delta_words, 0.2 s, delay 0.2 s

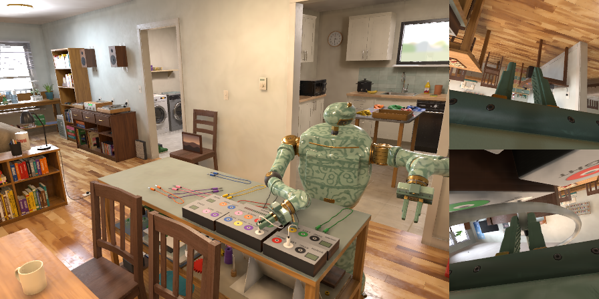R 130 664 1132, -87 38 -31, 33 -2 -94, 13. L 638 551 964, -42 70 -58, 80 -1 -59, 27. Base. Camera 758, -1 28 96, 100 3 0

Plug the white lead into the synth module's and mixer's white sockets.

R away 1 cw 1 open 14 L away 1 B500500500
